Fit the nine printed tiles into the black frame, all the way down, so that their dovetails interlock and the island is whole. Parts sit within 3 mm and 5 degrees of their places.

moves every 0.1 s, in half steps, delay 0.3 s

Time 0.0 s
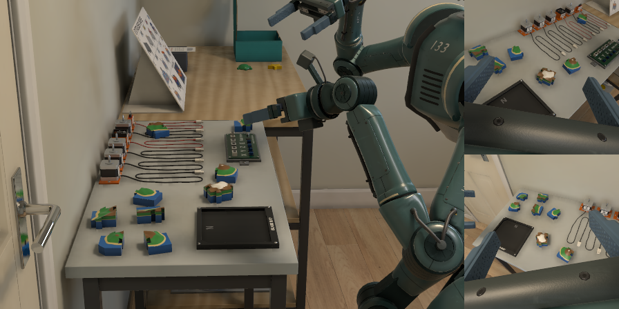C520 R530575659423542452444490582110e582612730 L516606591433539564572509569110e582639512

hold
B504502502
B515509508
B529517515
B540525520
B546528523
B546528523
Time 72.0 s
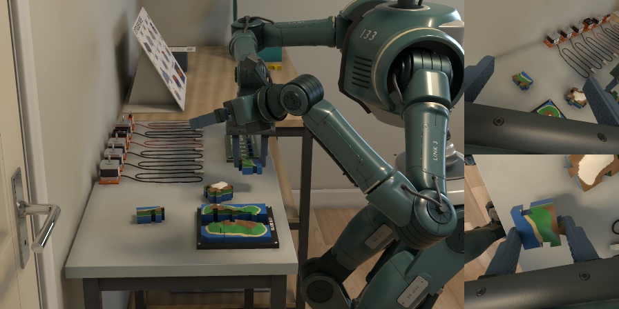C520 R510652639500600500400500496051e511592716 L490606583427539557564509576110e582633530

B500538500
B500537500
B500536501
B500534501
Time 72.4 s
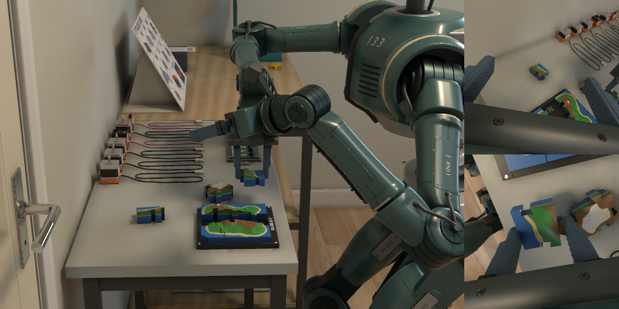C520 R511652623500600500400500496051e511592699 L490606567427539557564509576110e583633513

B500532500
B500529500
B500527500
B500524500
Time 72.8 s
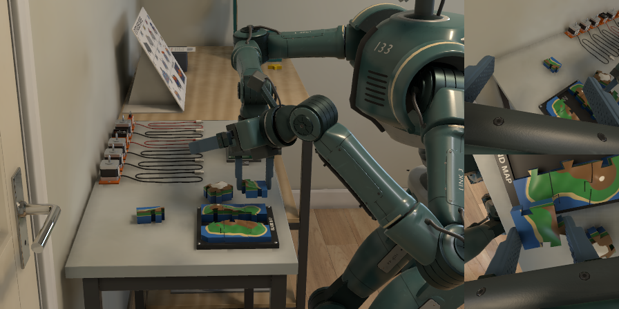C520 R511652607500600500400500496051e512592684 L491606551427539557564509576110e584633498

B500521500
B500518500
B500515500
B500512500
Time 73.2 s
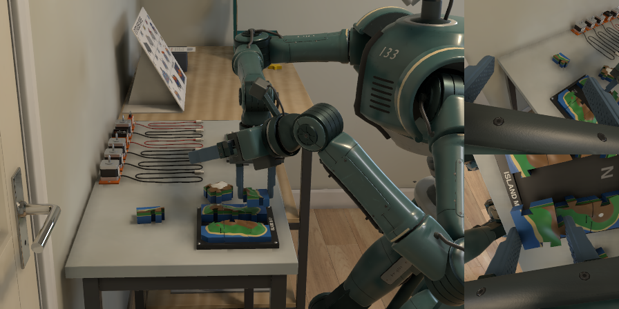C520 R512652597500600500400500496051e513592672 L492606541427539557564509576110e585633486

B500508500
B500504500
hold
hold
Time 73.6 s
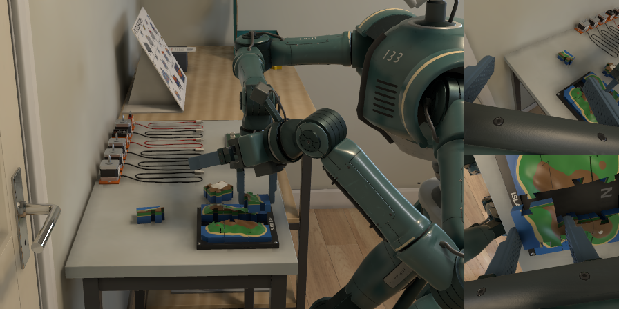C520 R512652591500600500400500496051e513592666 L492606534427539557564509576110e585633479

hold
R497502501500502500500
R497504501499504502500
R497506501
R500510500
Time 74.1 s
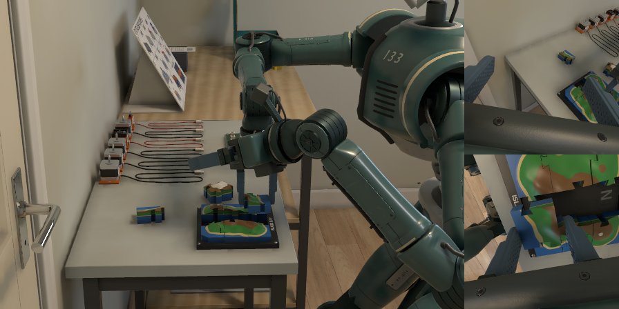C520 R512652590500600500400500496051e513592665 L492606534427539557564509576110e585633478

R500512500
R500512500
R500512500
R500512500
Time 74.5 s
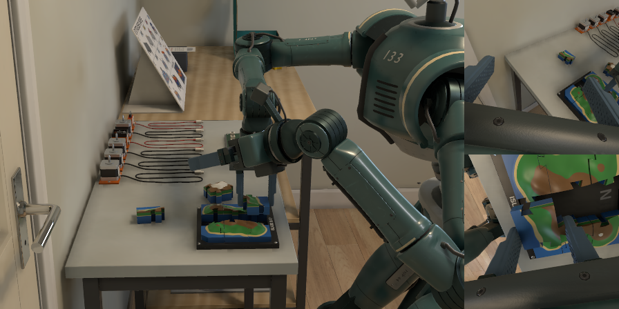C520 R512653590499600499400499498051e513592665 L492606534427539557564509576110e585633478

R500512500
R500510500
R500512500
R500512500
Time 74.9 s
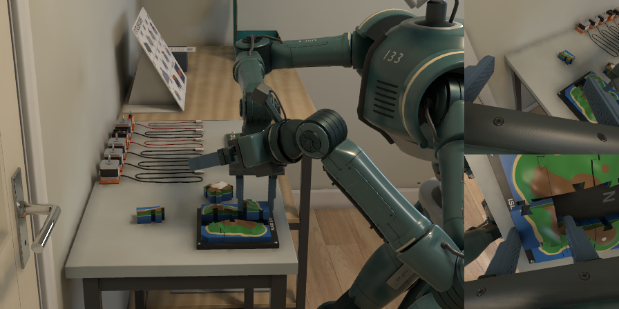C520 R511656590499600499400499498051e513594665 L492606534427539557564509576110e585633478

R500512500
R500510500
R500510500
R500512500
